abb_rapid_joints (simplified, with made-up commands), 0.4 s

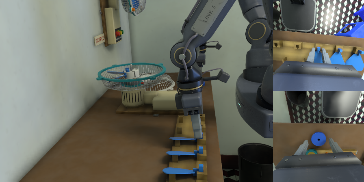R joints 37 21 27 132 -54 37 28, 319 -274 38, 0 0 -100, -10 99 0, 73. L joints 7 21 -11 124 -27 41 6, 318 303 49, -14 0 -99, 0 100 0, 23. Torso joints 468. Base. Camera 311 1009 407, 23 -92 -31, -97 -21 -8
T_ROB_R: MoveAbsJ [36.6,21.4,26.6,131.7,-53.6,37.0,28.2], v10, fine, tool0;
T_ROB_R: g_MoveTo 73.0;
T_ROB_L: MoveAbsJ [7.3,20.7,-10.6,123.8,-27.3,41.0,5.8], v10, fine, tool0;
T_ROB_L: g_MoveTo 22.7;
Set_torso [468.3];
Set_base [0.0,0.0,0.0];

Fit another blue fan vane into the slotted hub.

T_ROB_L: MoveAbsJ [7.0,20.5,-10.8,124.1,-27.6,40.7,6.1], v10, fine, tool0;
T_ROB_L: g_MoveTo 6.7;
Set_base [0.0,0.2,0.0];
